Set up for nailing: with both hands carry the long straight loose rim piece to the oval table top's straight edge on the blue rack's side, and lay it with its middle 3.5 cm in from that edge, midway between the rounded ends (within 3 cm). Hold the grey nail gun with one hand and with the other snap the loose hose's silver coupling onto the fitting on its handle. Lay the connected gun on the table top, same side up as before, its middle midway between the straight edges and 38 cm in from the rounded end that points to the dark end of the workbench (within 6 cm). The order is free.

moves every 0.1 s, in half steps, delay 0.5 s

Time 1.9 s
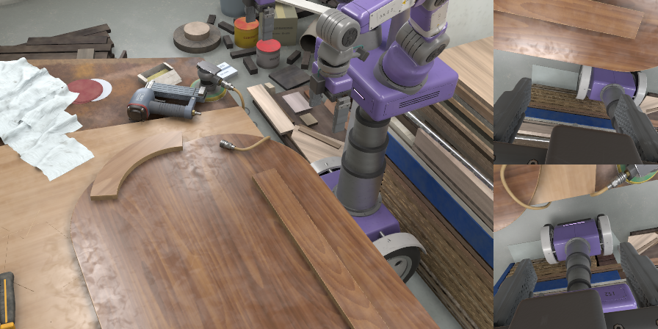C544 R510736626500600500457500590094e552662687 L548731525500600500456500590094e606670573

hold
R502510488500508500500 L500510494501508498500
R502524471499518497500 L500528481499520497500
R503536456498526495500 L500542470498528495500
R503542448498532493500 L501546466498532495500
R505544444498534493500 L501546468498534495500
R504544446498534495500 L501546468498534493500
R504544446498534495500 L501546468498532493500
R504544446498534495500 L499546468498532495500
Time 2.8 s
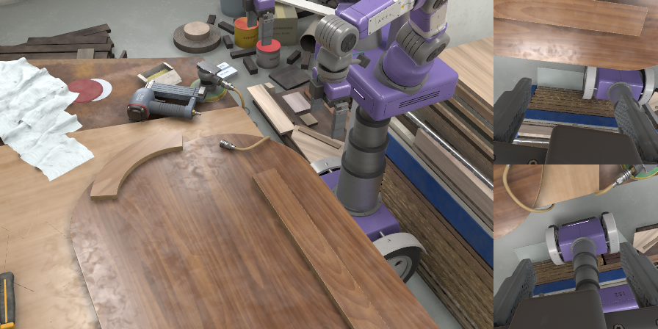C544 R510739623501600499465501594094e551663684 L548735522502600499465501594094e605671571

R504544446498534495500 L501546468498534495500
R505544444496534494500 L501546466498534495500
R505544444496532494500 L501546466498532495500
R502544446498532495500 L499546468498532495500
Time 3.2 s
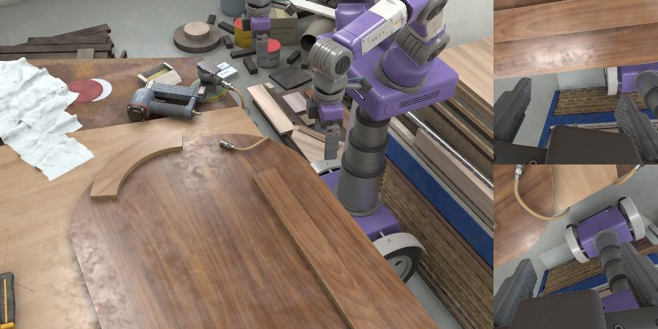C544 R511749611505600497490503599094e547668674 L548745515506600497490503599094e601676567

R502542446498534493500 L499546468498534495500
R504542446498534493500 L501546468498534495500
R504544446498534495500 L501546468498532495500
R502544446498534495500 L499546466496532494500
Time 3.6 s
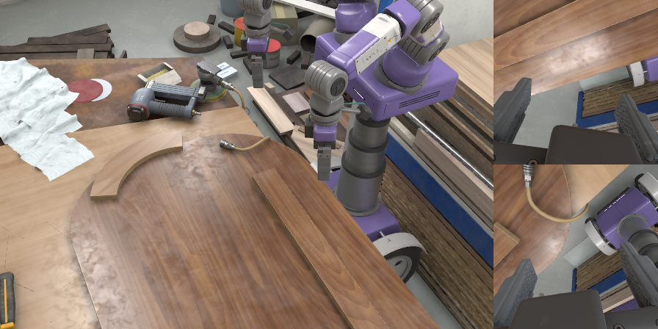C544 R512758599509599493516505599094e544674663 L548756508509599494515505599094e598682562

R503544444498534495500 L499546468498534495500
R503544444498534495500 L499546468498534495500
R504544446496534494500 L501546468498532495500
R503544448496532494500 L499544468498532495500
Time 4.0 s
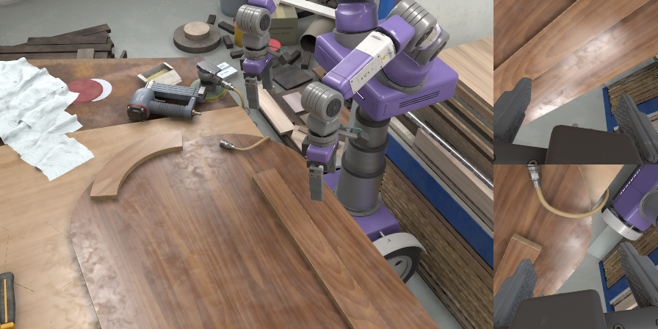C544 R512768587511599490540505591094e543681653 L548766501511599490540505592094e595688558

R502544446498532495500 L499544466498532493500
R503544444498534495500 L499546468498534495500
R502542446498534495500 L499548468498534495500
R503540450498532495500 L501546468496532494500
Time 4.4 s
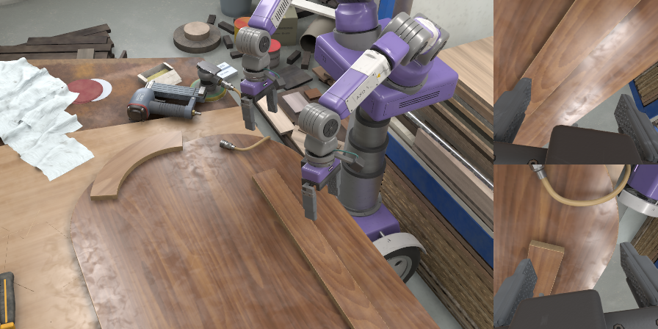C544 R513778575512598485563504578094e542691643 L548776494512598485562504578094e592696554

R503534456498526495500 L497540471498528495500
R502528465497520497500 L498532476498524495500
R499518478498514499500 L499520485499516497500
L500508494
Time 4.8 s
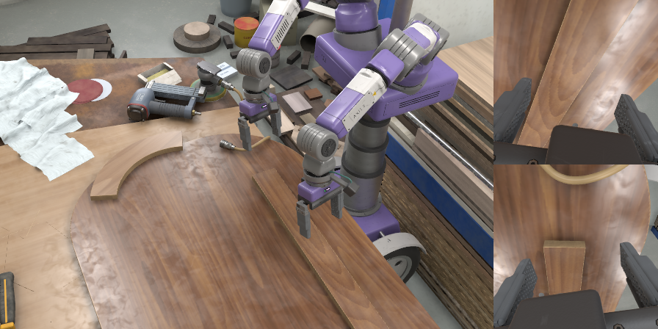C544 R513787563512597480581502559094e543703635 L548786487512597481580502560094e590705551

hold
R500498500
hold
hold
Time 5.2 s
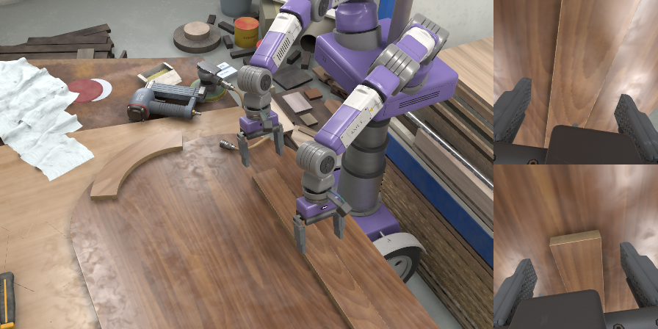C544 R514794554511597477590500543094e544714629 L547794481511597477590500543094e588713548

R503512497 L505510498
R508532490500498500500 L513530492500498500500
R509544486 L515544488
R507544486 L511546487
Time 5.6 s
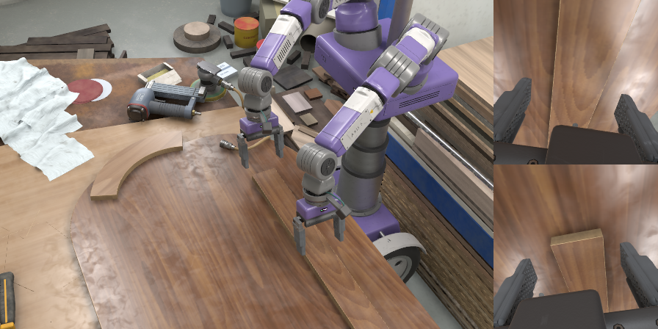C544 R513794554511597477591500542094e544716629 L547795481511597477591500542094e588714548

R506538489 L506538489
R505530493 L505530493
R501518496 L502518494
hold
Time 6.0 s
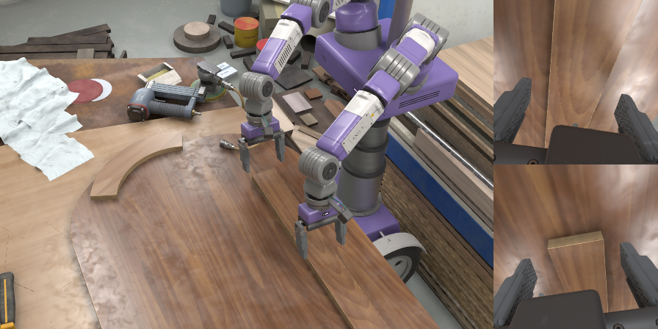C544 R514797553511597477590500543094e544719628 L549797480511597477590500543094e588716547

L500500500
hold
R500500500500500500460 L500500500500500500460
R500500500500500500460 L500500500500500500460
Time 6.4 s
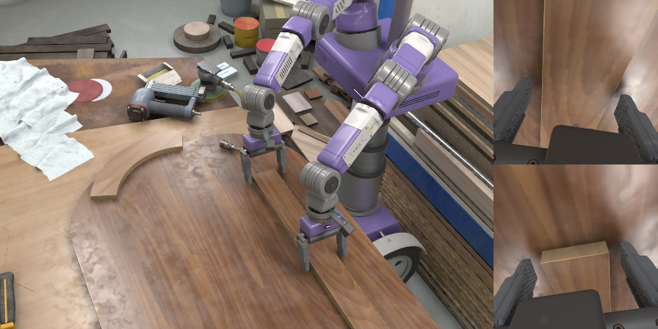C544 R516806550511597477590500543094e545727626 L550806478511597477590500543094e588723546

R500500500500500500460 L500500500500500500460
L500500500500500500460
L500500500500500500460
R500500500500500500460 L500500500500500500490
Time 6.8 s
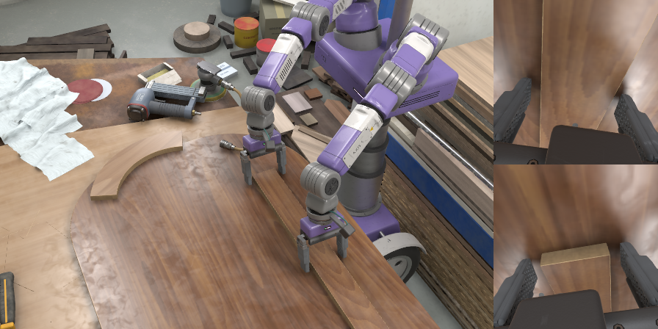C544 R516807550511597477590500543094e545728626 L550807478511597477590500543094e588723546

R500500500500500500460 L500500500500500500490
R500500500500500500490 L500500500500500500490
R500500500500500500490
R500500500500500500490
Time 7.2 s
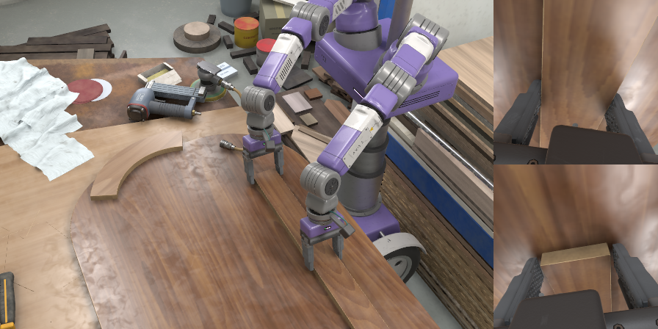C544 R516807550511597477590500543072e545728626 L550807478511597477590500543070e588724546

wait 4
R506480502 L506478502
R515458505 L515458505
R535448510 L535444510
R555458519 L554448521
R565474525 L567464526
R569490526499498497500 L568484528498498499500
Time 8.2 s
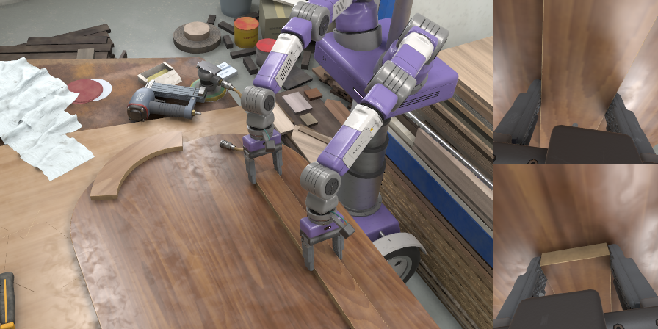C544 R516807550511597477590500543070e545728626 L550807478511597477590500543070e588724546

R566502523 L567498526
R558506521 L558502521500500500500
R545516516 L545512518
R530528513 L530524513500500500500
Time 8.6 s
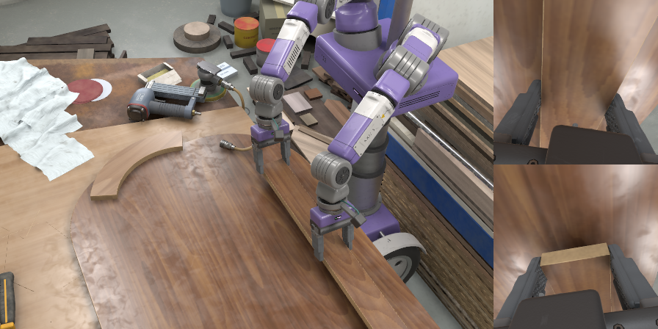C544 R523798552511597477590500543070e548712627 L558798480511597477590500543070e594710546

R516536508 L516532508
R509534503 L509530503
R506526502 L506520502
R506520502 L503512503
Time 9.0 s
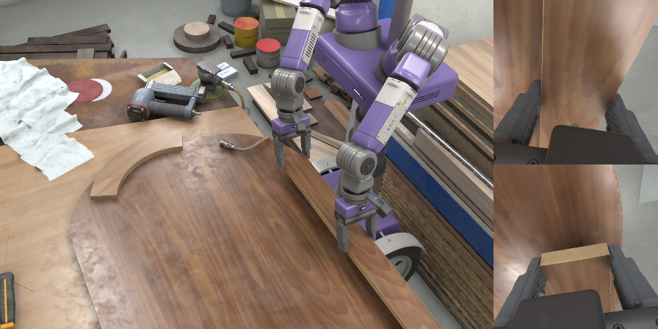C544 R537797557511597477590500544070e554700630 L572797485511597477590500544070e603699548

L501506503
hold
R500500500
hold
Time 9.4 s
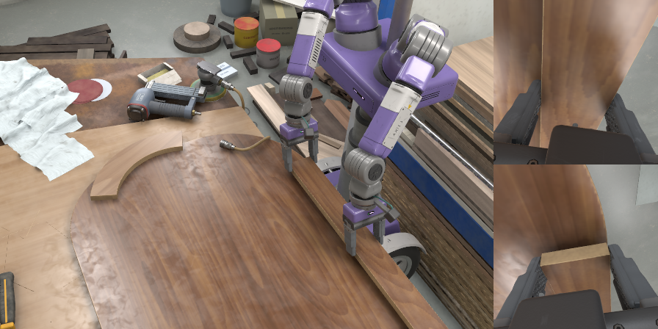C544 R541803559512597477590500544070e556701628 L576803487512597477590500544070e605700547

R500500500502500501524 L499498502500500500524
hold
R500500500500500500500
hold
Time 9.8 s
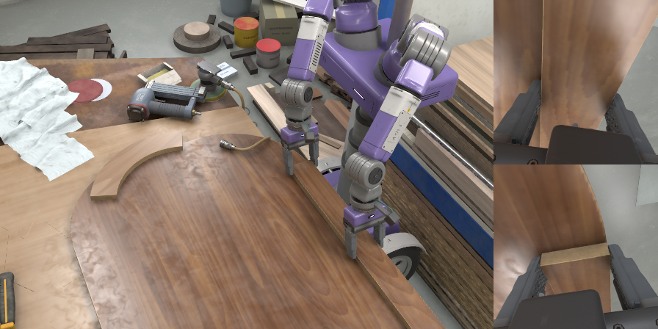C544 R542807559512596476590500544070e555703628 L577807487512597477590500544070e604701546

hold
R499500502
hold
hold
L500502500
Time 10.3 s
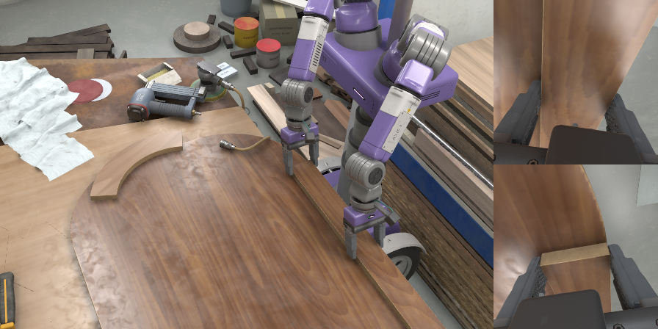C544 R542807559511597477590500544070e556703628 L577807487511597477590500544070e604701546

hold
hold
R499476502 L499474502
R499448504 L496446505
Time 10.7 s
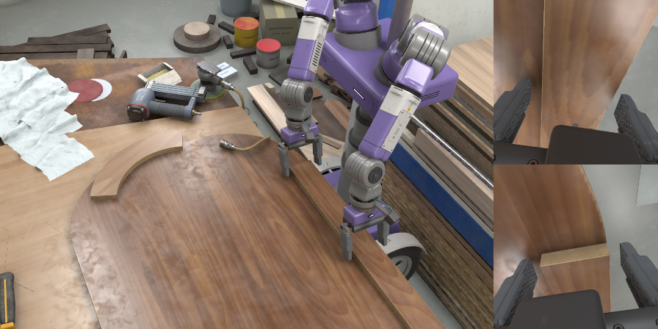C544 R542807559512597477590500544094e555703628 L577806487511597477590500544094e604701547

R493424508 L490424516
R484418516499498502500 L480420527501498503500
R462436531500488506500 L457442549508492507500
R439462546501478509500 L437472569513484511500
R422486558500476511500 L426492578514482514500
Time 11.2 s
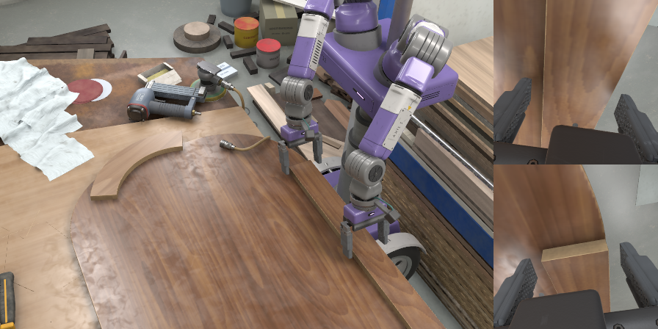C544 R541803559512597477590500544094e556702628 L577803487512597477590500544094e605700547

R417498562500474513500 L423500579514482514500
R417502562499474515500 L425502580514482514500
R417502560499474515500 L425502582514484514500
R417502560500474513500 L425502580514484514500e485500505
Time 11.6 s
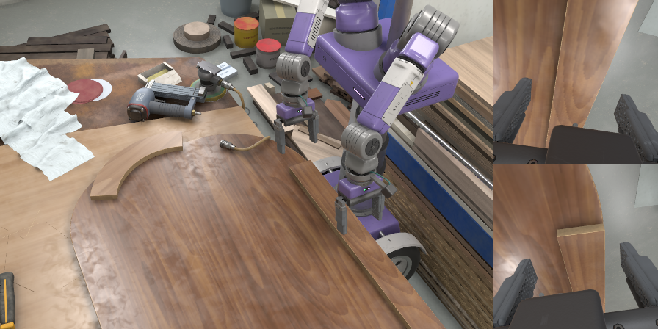C544 R536788565510597477587503549094e556691635 L570789496509598481588501548094e606690552

R417504562500474513500 L425504580514482514500
R417504560498474512500 L423502579514482515500
R417502560498474512500 L423500579514484515500
R417502562500474513500 L425500580514484514500
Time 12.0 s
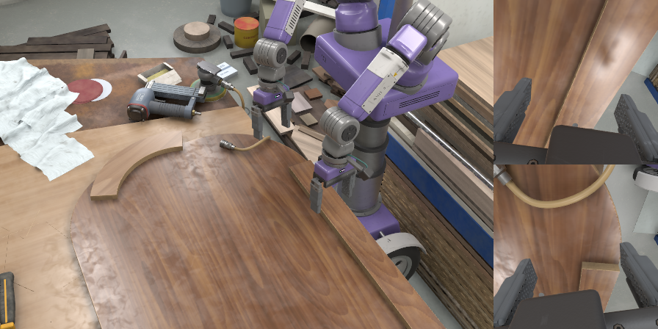C544 R518787578505597478575511565094e547687643 L554789513501600492580505560094e602687556

R417502562499474515500 L425502580516484514500
R417502560499474515500e457512551 L426502578514484514500
R417502560500474513500e457516551 L424500577514482515500
R415502561500474513500 L423500579514482515500
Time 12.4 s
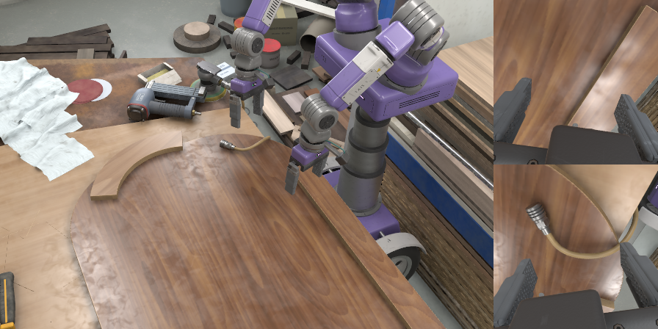C544 R500788591500597477559518578094e538687652 L538789531490600501571506570094e598687557

R417502560500474513500 L424500577514484514500
R421506557498476512500 L427500576514484514500
R426510554499480510500 L430500573512484513500
R437516548500488506500 L443508565509490510500
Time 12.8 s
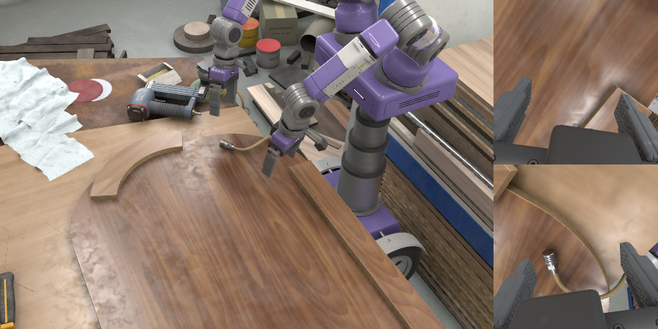C544 R482788605495597476540524588094e529689662 L521789548480597510561504579094e592688560

R448520539 L457514555506494506500
R460520528 L472516543
R472516520 L482514532
R485508512 L492510516
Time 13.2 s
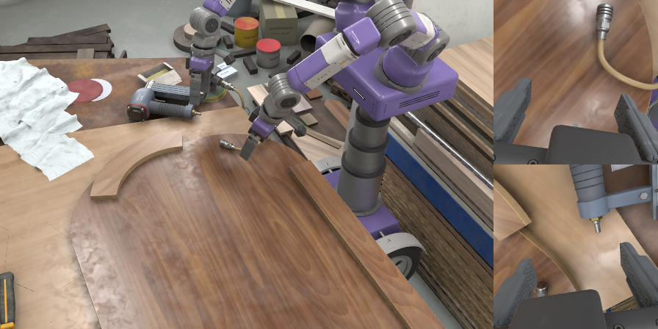C544 R467789616491596475523527594094e521693672 L507789563470594516551502586094e585690563

hold
hold
hold
R477508500500500500466 L494516504500500500460
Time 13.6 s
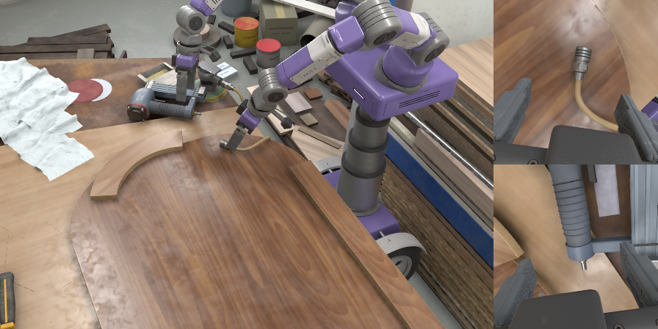C544 R455793626490596474517527595094e515700677 L497792575464591519546500589094e578692567

R455520501 L489530507500500500460
R451540495 L485540507500500500460
R461552490 L483538505
R477552488 L487534506500500500464
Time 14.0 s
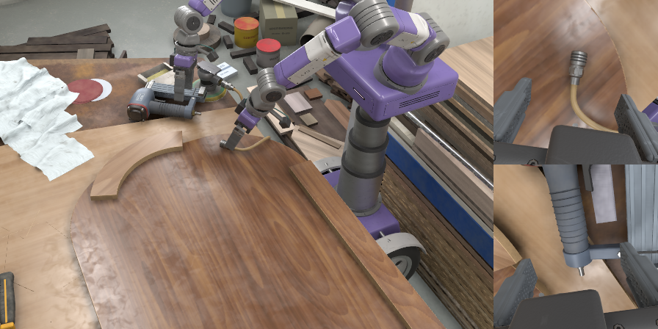C544 R453794627490596474517527595094e514702678 L496793578464591519546500589094e576693568

R489546488 L489528507
R495538490 L490522505
R496530492 L492518504
R498516495
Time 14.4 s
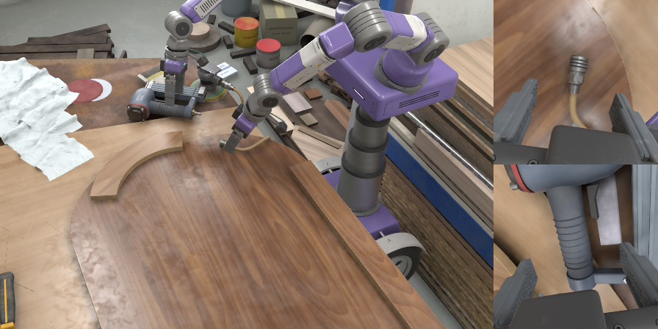C544 R445800626490596474517527595086e511712676 L494800579464591519546500589074e573696568

L500502500
hold
hold
R500500500500500500460 L500500500500500500460
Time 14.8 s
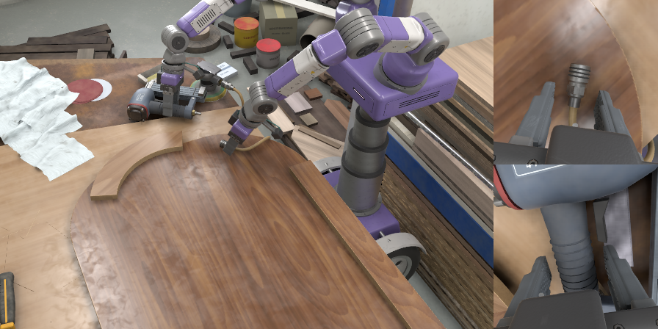C544 R442809624490596474517527595060e509724672 L491806580464591519547500589046e569702568

R500500500500500500460 L500500500500500500460
R500500500500500500460 L500500500500500500460
hold
R500500500500500500460 L500500500500500500460
R500500500500500500462 L500500500500500500473
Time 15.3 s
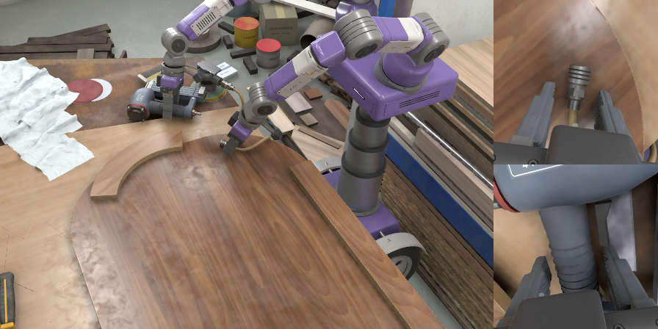C544 R442811624490596474517527595060e509726671 L491806580464591519547500589046e568703568

hold
hold
hold
hold
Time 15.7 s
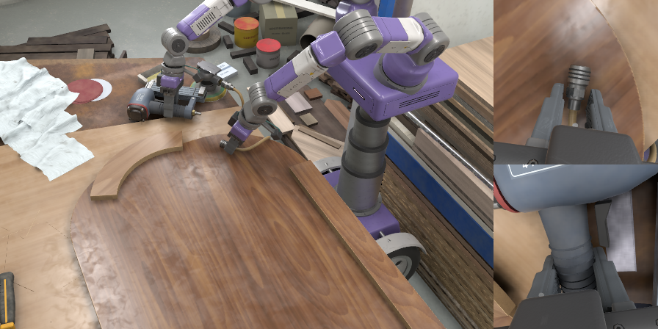C544 R442811624490596474517527595038e509726671 L491806580464591519546500589020e568703568

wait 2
L499474502
L497452508
L489456537505492498500
L484476569512484496500
L481490584515480495500
L478498588517478495500
L477502589517478493500
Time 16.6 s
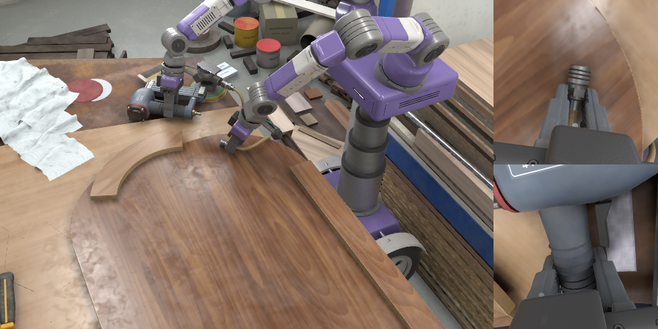C544 R442811624490596474517527595038e509726671 L491804580464591519546500589018e569701569

L478502588517480495500
L480506582515480495500
L479514571515482495500
L479526548510488497500
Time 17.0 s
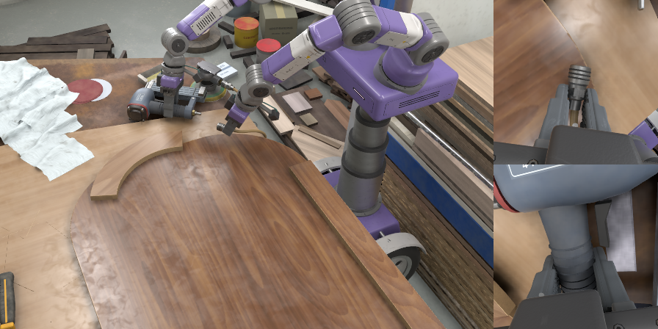C544 R442811624490596474517527595038e509726671 L488798593464591522537492592018e567696575

L484538522
L489538507
L491528501
L496514501
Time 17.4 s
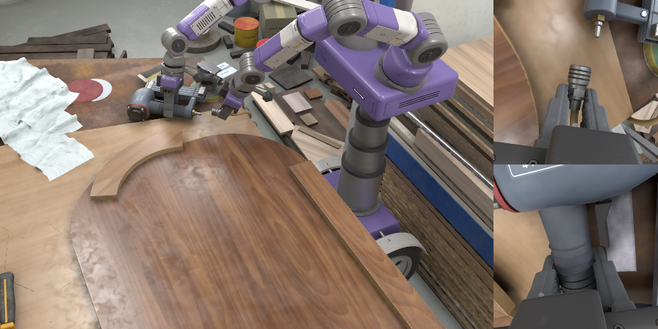C544 R442811624490596474517527595038e509726671 L484799611465590527522480596018e560697585

L498504499
hold
L500500500
hold
